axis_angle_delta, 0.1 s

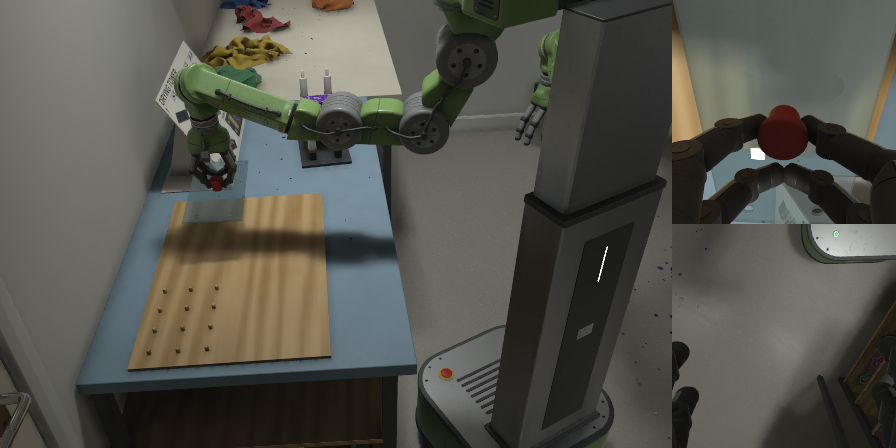R 337 -310 23, 0 0 -100, 0 100 0, 126, tips 18 -74 147, 18 74 147, -18 74 147, -18 -74 147. L 424 630 130, 13 -5 -99, 42 91 1, 18, tips 19 17 146, 18 -18 147, -18 -6 143, -18 7 143. Base. Camera -830 936 887, 73 -35 -58, -47 -88 -5

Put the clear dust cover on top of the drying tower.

right position: 0.0 0.0 0.0; rotation: 0.81 -0.59 0.05 0.1
left position: 3.2 -4.7 3.7; rotation: -0.77 0.47 0.43 0.4; gripper: 0.3; thumb: 0.0 -1.2 -0.4; index: 0.0 1.9 -0.7; middle: 0.0 0.5 -0.2; ring: 0.0 -0.5 -0.2
base: 0.0 0.0 0.0
